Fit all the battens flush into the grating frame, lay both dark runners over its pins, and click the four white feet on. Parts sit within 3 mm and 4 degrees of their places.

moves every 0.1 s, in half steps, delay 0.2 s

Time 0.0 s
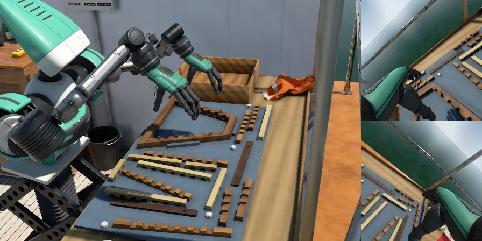C528 R492626502500600500595500468096t515488623i521606624m504606625r487607622l472604602e415612451 L513651588500600500405500532096t515512623i521394624m504394625r488393622l472396602e460649660

hold
R500508500e506512499 L500508500e503514495
R502526500e514536497 L502524500e510540490
R504542499500500502500e522556495 L504542499500500502500e517562486
R506546499e525564495 L504546499e521570485
R502536500e522556495 L500538500e519564486
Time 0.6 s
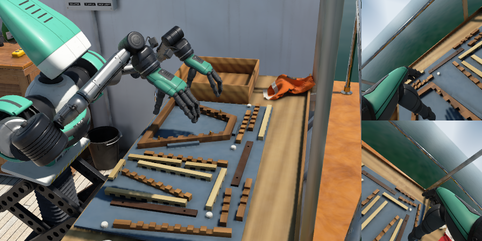C528 R492631502499600500595501468096t515488623i521606624m504606625r487607622l472604602e418619451 L513656588500600500405500532096t515512623i521394624m504394625r488393622l472396602e462657658

R496518501500500498500e514538497 L496520501e516546486
R490498502e506516499 L494500501500500498500e508522490
L494492501
hold
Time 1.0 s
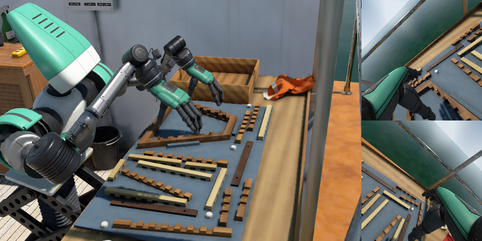C528 R492636502500600500595500468096t515488623i521606624m504606625r487607622l472604602e421627450 L514661588500600500405500532096t515512623i521394624m504394625r488393622l472396602e465667655

hold
hold
B500501500
B499507500
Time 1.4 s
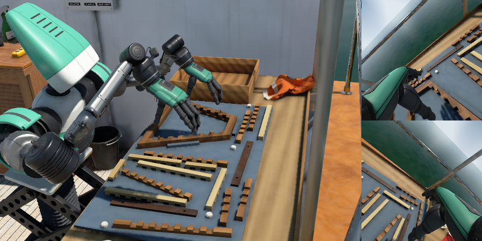C528 R492636502500600500595500468096t515488623i521606624m504606625r487607622l472604602e421627450 L513661588500600500405500532096t515512623i521394624m504394625r488393622l472396602e465667655

B497516500
B495527500
B494536500
B493543500
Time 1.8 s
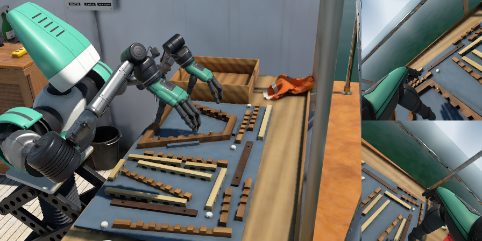C528 R493636507500600501595501468096t515488623i521606624m504606625r487607622l472604602e422627456 L514661593500600501405500532096t515512623i521394624m504394625r488393622l472396602e466667662

B492548500
R500500502 B491551500
B491553500
B491552500
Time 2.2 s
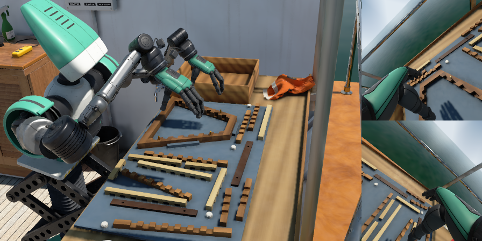C528 R496636529500600500595501468096t515488623i521606624m504606625r487607622l472604602e425627476 L518661614500600501405500532096t515512623i521394624m504394625r488393622l472396602e469667682

B492548500
B493543500
B494536500
B495528500
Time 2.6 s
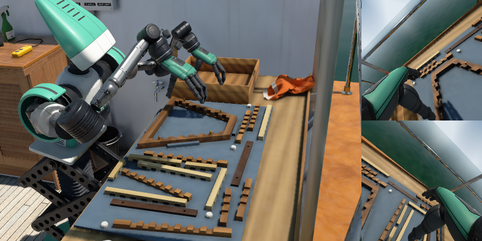C528 R500636551500600500595500468096t515488623i521606624m504606625r487607622l472604602e429627498 L521661636500600500405500532096t515512623i521394624m504394625r488393622l472396602e472667703

B497518500
B499508500
hold
hold
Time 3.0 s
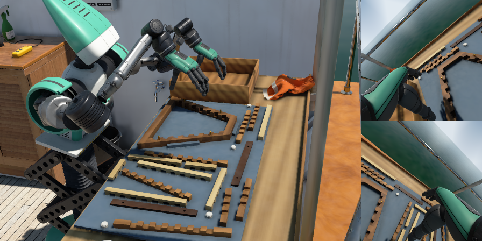C528 R501636559500600500595500468096t515488623i521606624m504606625r487607622l472604602e430627506 L522661645500600500405500532096t515512623i521394624m504394625r488393622l472396602e474667712

hold
hold
hold
hold
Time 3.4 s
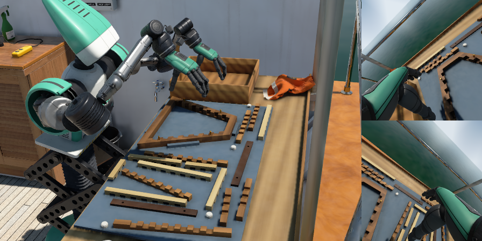C528 R501636558500600500595501468096t515488623i521606624m504606625r487607622l472604602e430627506 L522661644500600501405500532096t515512623i521394624m504394625r488393622l472396602e474667711

hold
Rt500505501i500496501m500495500r500495500l500497502
Rt500520501m500480500r500486502l501484507
Rt499531502i501480504m500478501r499477503l497483507
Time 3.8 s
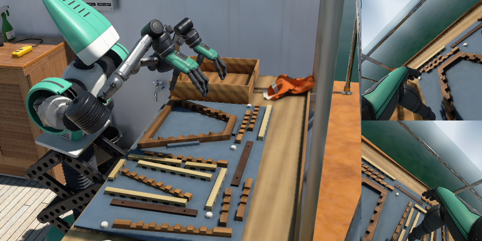C528 R501636558500600500595501468096t515489623i521604625m504605625r487605622l472604603e430627506 L522661644500600501405500532096t515512623i521394624m504394625r488393622l472396602e474667712

Rt500534500i500477503m498486503r499477501l496480506
Ri500480502m500479496r500478499l498479503
Ri500489500m501479495r501486497l501480502
Ri500492499m501479494r501492498l504481499
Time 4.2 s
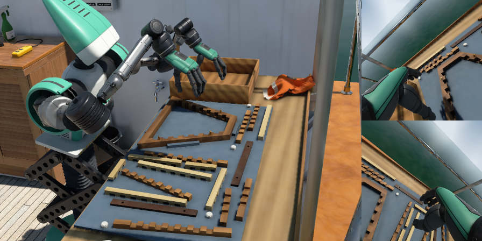C528 R501636558500600500595501468039t515526625i521581628m503580627r487577623l468578611e430627506 L522661644500600500405500532096t515512623i521394624m504394625r488393622l472396602e474667712

Rm501481491l506482497
Ri500495498m501482490l507483495
Ri500495498m501483488l507484493
Rm500485487l506484492
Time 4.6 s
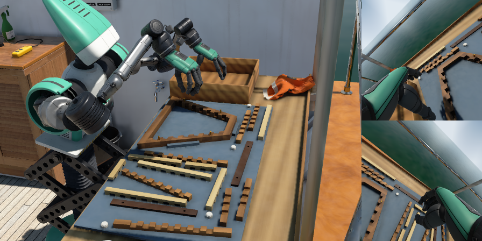C528 R501636558500600500595501468017t515530625i521572627m505552615r488569622l475553609e430627506 L522661644500600500405500532096t515512623i521394624m504394625r488393622l472396602e474667712

Rm500487486l505487491
Rm500488485l504491492 L501498504
Rm500493487l502495494 L504492520e488484519
Rm501497490l501496494 L507484541e471468539
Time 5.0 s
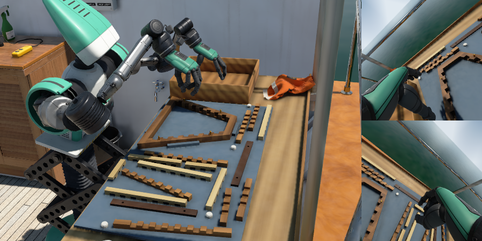C528 R501636558500600500595501468006t515530625i521569626m505534598r488569621l482535598e430627506 L522661644500600501405500532096t515512623i521394624m504394625r488393622l472396602e474667712

Rm501499492l501497495 L512474565e461466547
Rm500500493l501498495 L516466585
Rm500501493l501498495 L518462594
Rm500502494l500499495 L521462598
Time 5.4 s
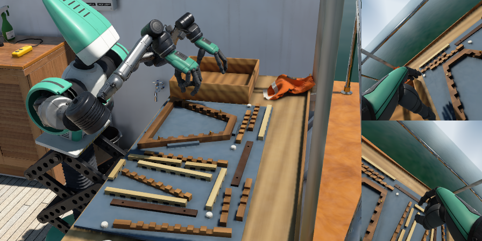C528 R501636558500600500595501468005t515530625i521569626m506531586r488569621l484531591e430627506 L525656657500600500405500532096t515512623i521394624m504394625r488393622l472396602e466660721

Rm500502494l500499495 L521462598
Rm500502495l500499495 L519462598
Rl500499495 L518464592e480484512
Rm500501498l500500495 L515468581e495494503
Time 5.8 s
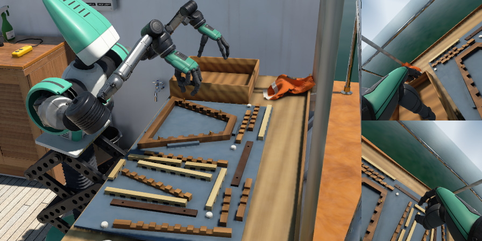C528 R501636558500600500595501468006t515530625i521569626m506533578r488569622l484530584e430627506 L529648678500600500405500533096t515512623i521394624m504394625r488393622l472396602e457653728

Rl500500495 L513478561e495496503
Rl500500495 L509484543
Rl500501495 L503492522
Rl500501495 L499496506
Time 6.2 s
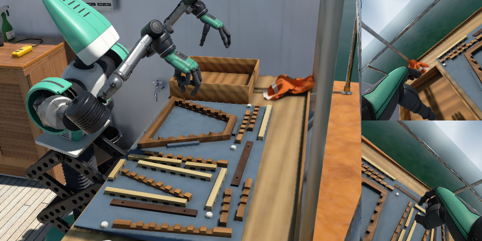C528 R501636558500600500595501468007t515530625i521569626m506534576r488569621l484529577e430627506 L532642692500600500405500533096t515512623i521394624m504394625r488393622l472396602e456652729

Rl499501495
Rl499501495
Rl499501495 L500500500
R500500502502500500500l499502495
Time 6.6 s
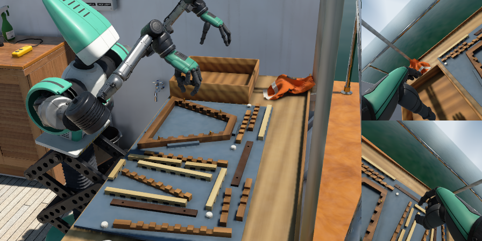C528 R501636558500600500595501468007t515530625i521569626m506534576r488569621l483531569e430627506 L532642693500600501405500533096t515512623i521394624m504394625r488393622l472396602e456651729

R499504506506500501500l499502495
R498508511513500503500l499502496
R497510517521498504500e496510493
R497512523528498504500e492510490
R494514530536500507500e491520486
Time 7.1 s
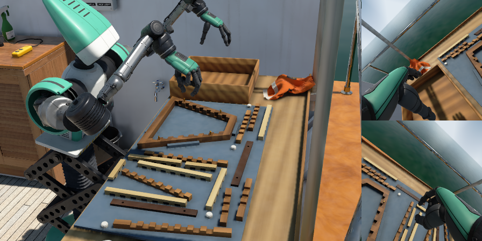C528 R501637560498600507595504469007t515530625i521569626m506534576r488569621l481533563e430629505 L532642693500600501405500533096t515512623i521394624m504394625r488393622l472396602e456651729

R493512534543502509500e493522487
R492510539550502512500e491524486
R489502543558504514500e486526483
R485494546565508517500e483536479
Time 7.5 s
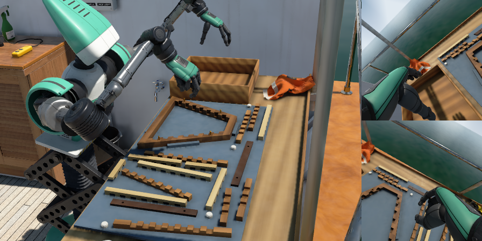C528 R500640568493594535594518472007t515530625i521568626m506534576r488569621l481533563e428633502 L532642693500600501405500533096t515512623i521394624m504394625r488393622l472396602e456651729

R483482545572510521500e481536479
R484468538579512526500e479536480
R486452530584516531500e475538479
R490440519590520538500e473540479
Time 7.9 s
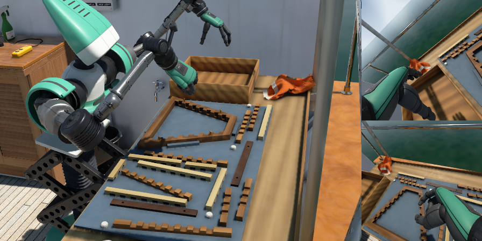C528 R496636580485564576588543482007t515530625i521568626m506534576r488569621l481533563e424640498 L532642693500600501405500533096t515512623i521394624m504394625r488393622l472396602e456651729

R494428501596522545500e469540480
R504418479599522550500e465540481
R515412454602524556500e461538482
R526416429606524563500e459538482
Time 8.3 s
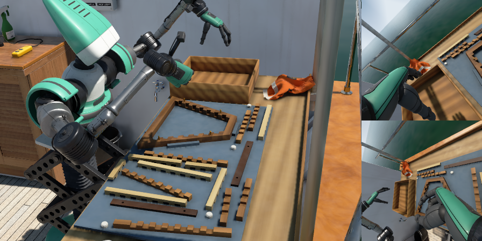C528 R495620583489498599569572509007t515530625i521568626m506534576r488569621l481533563e418648494 L532642693500600501405500533096t515512623i521394624m504394625r488393622l472396602e456651729

R536424402609522569500e455536483
R545440376612522572500e452534484
R550462352614522574500e448530487
R553492337616520575500e447528489
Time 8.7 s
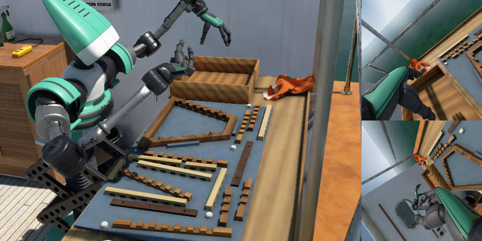C528 R502600564524431568538571559007t515530625i521568626m506534576r488569621l481533563e408656490 L532642693500600501405500533096t515512623i521394624m504394625r488393622l472396602e456651729

R553522327619518577500
R554556321626518581500
R551586326630520581500
R545602347627524575500
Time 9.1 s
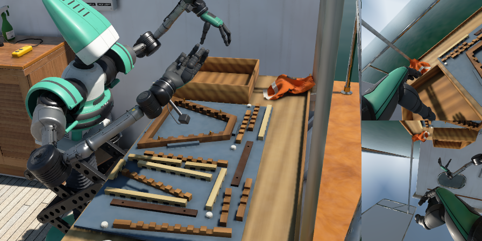C528 R516600526573432496521517596007t515530625i521568626m506534576r488569621l481533563e397660488 L532642693500600501405500533096t515512623i521394624m504394625r488393622l472396602e456651729

R539604377618528565500e493494497
R528598402610532554500e508490498
R517592415604538547500e512486499
R503586426599544540500e516484501
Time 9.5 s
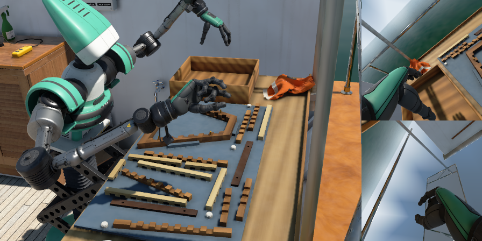C528 R526624494587506450546451574007t515530625i521568626m506534576r488569621l481533563e394659487 L532642693500600501405500533096t515512623i521394624m504394625r488393622l472396602e456651729

R489580437593550531500e516482501
R478578445587556526500e515482501
R469570451582560521500e519480502
R461562459573562517500e513480501
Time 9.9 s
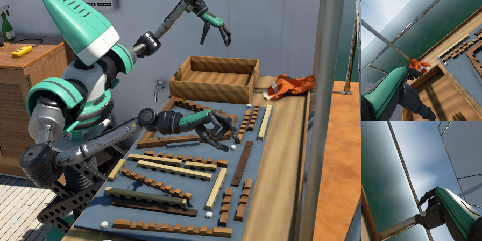C528 R525646479560564453576436510007t515530625i521568626m506534576r488569621l481533563e398655487 L532642693500600501405500533096t515512623i521394624m504394625r488393622l472396602e456651729

R452556465565564515500e513484501
R449546470558566512500e511484502
R447538474549566510500e515484503
R447530481541564508500e515482503
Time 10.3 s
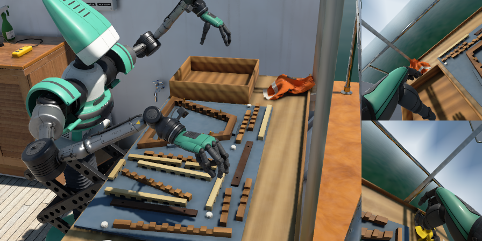C528 R516661471533591475572458444007t515530625i521568626m506534576r488569621l481533563e400652488 L532642693500600501405500533096t515512623i521394624m504394625r488393622l472396602e456651729

R446524485534562507500e511482502
R446516487528560506500e511484502
R448512489522556508500e509486502
R453506492516550507500e507486503
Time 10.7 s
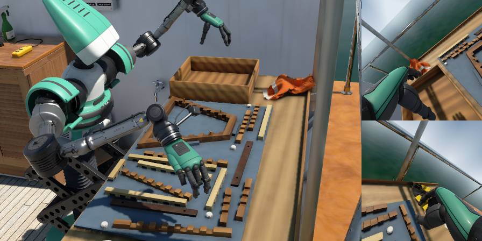C528 R503667468520598491538484409007t515530625i521568626m506534576r488569621l481533563e401648488 L532642693500600501405500533096t515512623i521394624m504394625r488393622l472396602e456651729

R458502495511544506500e507488503
R462500496509538504500e509490502
R469500497507532505500e502492502
R473500498505526505500e502492502
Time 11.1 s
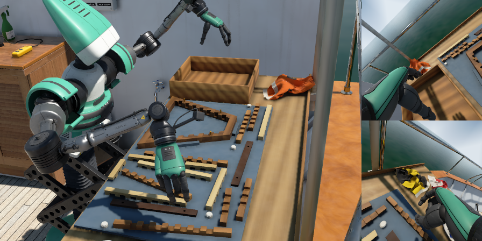C528 R493669466514599497503497400007t515530625i521568626m506534576r488569621l481533563e403646488 L532642693500600501405500533096t515512623i521394624m504394625r488393622l472396602e455651729

R481498498503520503500
R488498501500512502500
hold
R498500498
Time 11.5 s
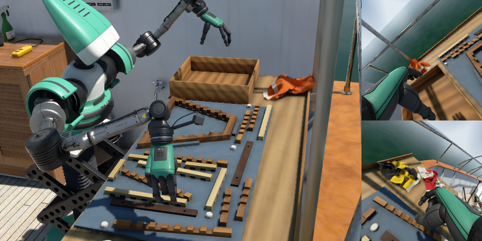C528 R488669466511599498486500401007t515530625i521568626m506534576r488569621l481533563e403645489 L532642693500600501405500533096t515512623i521394624m504394625r488393622l472396602e455651729

hold
hold
hold
R500518502
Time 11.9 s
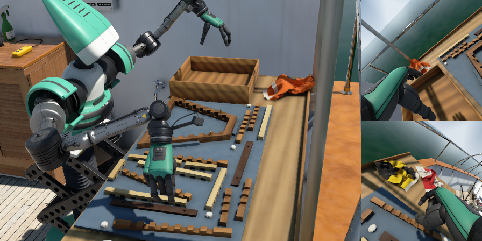C528 R488669466511599498485500401007t515530625i521568626m506534576r488569621l481533563e403645489 L532642693500600501405500533096t515512623i521394624m504394625r488393622l472396602e455651729

R502538502
R502554500502500500500
R504558499
R504560499
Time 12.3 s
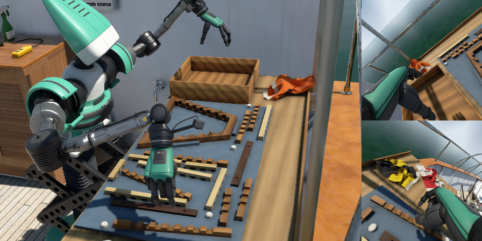C528 R488675466511599498485500401007t515530625i521568626m506534576r488569621l481533563e402647488 L532642693500600501405500533096t515512623i521394624m504394625r488393622l472396602e455651729

R502560500500498500500
R502552502
R502538502
R502520500
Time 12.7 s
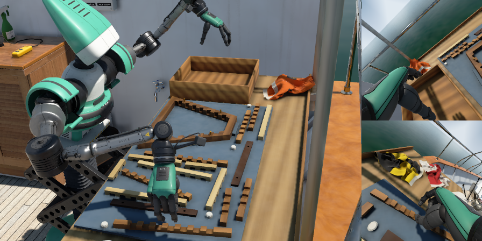C528 R489688466511599499486501401007t515530625i521568626m506534576r488569621l481533563e401651488 L532642693500600501405500533096t515512623i521394624m504394625r488393622l472396602e455651729

hold
hold
R498498500
R498500500
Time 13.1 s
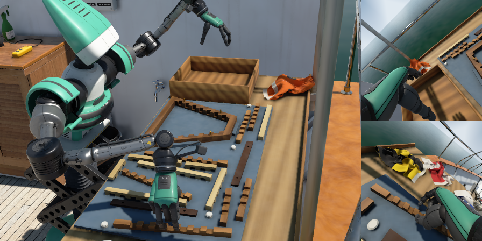C528 R489692466511599499486501401007t515530625i521568626m506534576r488569621l481533563e401652488 L532642693500600501405500533096t515512623i521394624m504394625r488393622l472396602e455651729

R498510500e498496498
R498522500500498500500e496498499
R500526500
R500522502
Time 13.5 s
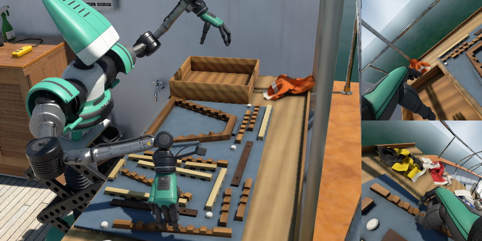C528 R489694466511599499486501401007t515530625i521568626m506534576r488569621l481533563e401652488 L532642693500600501405500533096t515512623i521394624m504394625r488393622l472396602e455651729

R498514502
R500504500
hold
hold
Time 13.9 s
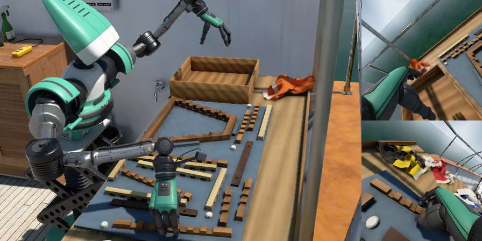C528 R489698466511599499486501401007t515530625i521568626m506534576r488569621l481533563e401652488 L532642693500600501405500533096t515512623i521394624m504394625r488393622l472396602e455651729

Rt500503500i500494500r500492500
Ri500492500
hold
hold
Rt500503499i499496499
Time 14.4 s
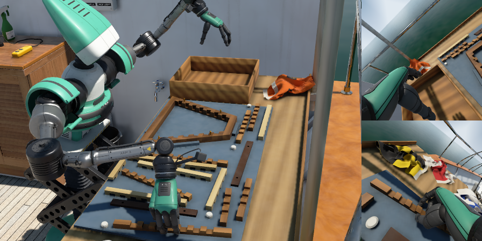C528 R489698466511599499486501401002t515531625i521562626m506534576r488562622l481533563e401652488 L532642693500600501405500533096t515512623i521394624m504394625r488393622l472396602e455651729

Rt500504498i499495498
Rt500505498i499494498
Rt500507498i500494498
Rt500508498
Rt501509498
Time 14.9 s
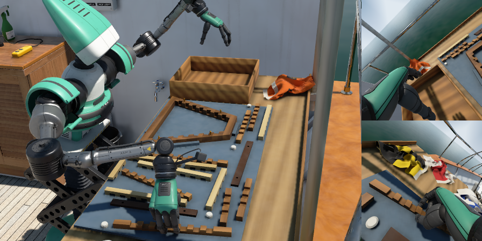C528 R489698466511599499486501401001t515531624i521561625m506534576r488562622l481533563e401653488 L532642693500600501405500533096t515512623i521394624m504394625r488393622l472396602e455651729

hold
hold
R500482500
R500464500
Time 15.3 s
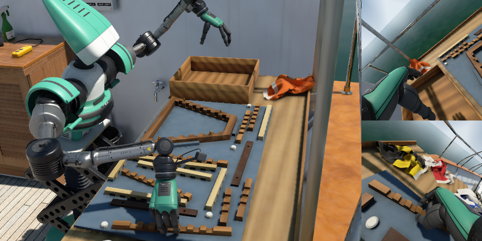C528 R489698466511599499486501401000t514532624i521561625m506534576r488562622l481533563e401652488 L532642693500600501405500533096t515512623i521394624m504394625r488393622l472396602e455651729

R500454500
R498454500
R500452502
R500452502
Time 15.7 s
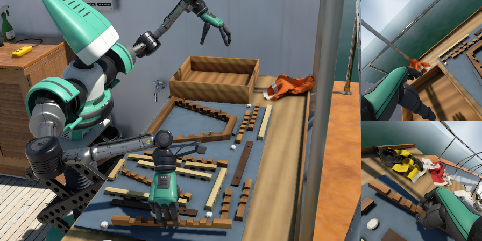C528 R489689466511599499486501401000t514532624i521561625m506534576r488562622l481533563e401651488 L532642693500600501405500533096t515512623i521394624m504394625r488393622l472396602e455651729

R498452502
R498452511500498500500
R499462541500490500500
R497474574500482500500e491488498
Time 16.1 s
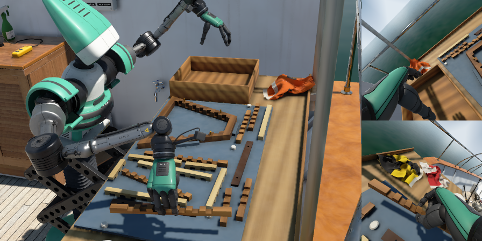C528 R489679467511599499487501401000t514532624i521561625m506534576r488562622l481533563e402648488 L532642693500600501405500533096t515512623i521394624m504394625r488393622l472396602e455651729

R494486595500476500500
R494496606500474500500
R495500610502472500500
R495500610502472502500
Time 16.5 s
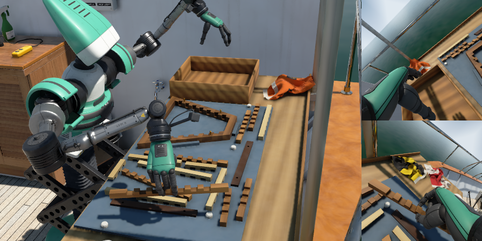C528 R488675486512599500503500400000t514532624i521561625m506534576r488562622l481533563e401647488 L532642693500600501405500533096t515512623i521394624m504394625r488393622l472396602e456651729

R495500610500472502500e515496503
R495500610500472500500e522496506
R495500610502472500500e528498508
R495500610502472502500e535494511
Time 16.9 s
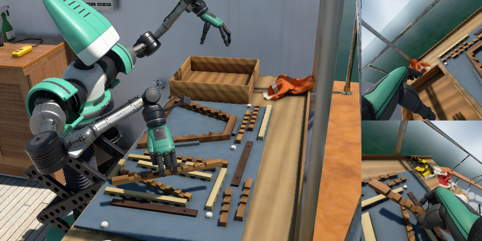C528 R486675510511599502524500403000t514532624i521561625m506534576r488562622l481533563e404647489 L532642693500600501405500533096t515512623i521394624m504394625r488393622l472396602e456651729

R495500610502472502500e538476514
R495498610500472500500e536458515
R495498610500472500500e541450522
R495498610502472500500e545452527
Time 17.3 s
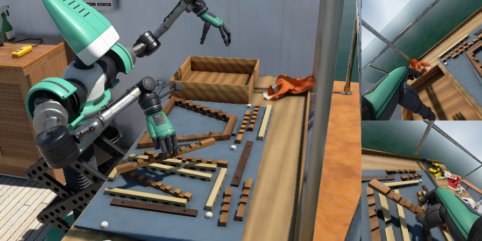C528 R485676533510599505544500410000t514532624i521561625m506534576r488562622l481533563e412642492 L532642693500600501405500533096t515512623i521394624m504394625r488393622l472396602e455651729

R494498608502472500500e548458533
R494498608500472500500e551456538 Le505504497
R494498608500472500500e553456546
R494498608502472502500e556468549
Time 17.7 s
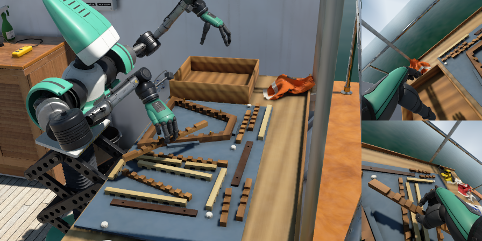C528 R484675557509599506561499421000t514532624i521561625m506534576r488562622l481533563e422632499 L532642693500600501405500532096t515512623i521394624m504394625r488393622l472396602e456651729

R494498608502472502500e558480553
R497498609500472500500e560486559
R497498609500472500500e557488566
R495498610502472500500e551490567
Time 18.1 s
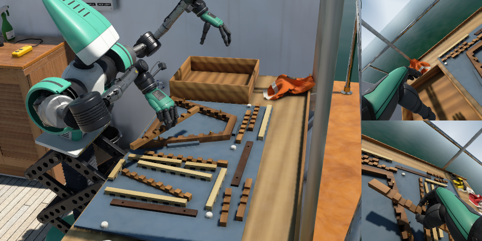C528 R482676581507599508576500435000t514532624i521561625m506534576r488562622l481533563e435626511 L532642693500600501405500533096t515512623i521394624m504394625r488393622l472396602e456651729

R494498608502472500500e548492570
R494498608500472500500e543492575
R494500608500472500500e539494576
R496502603502474498500e532498575
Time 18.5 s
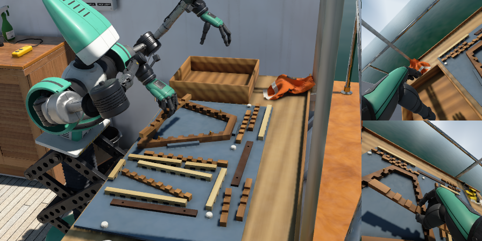C528 R481675604505600509588500453000t514532624i521561625m506534576r488562622l481533563e446624527 L532642693500600501405500533096t515512623i521394624m504394625r488393622l472396602e456651729

R496508585502478498500e525502560
R497520562502484500500e518508545
R498532531502492500500
R498540509
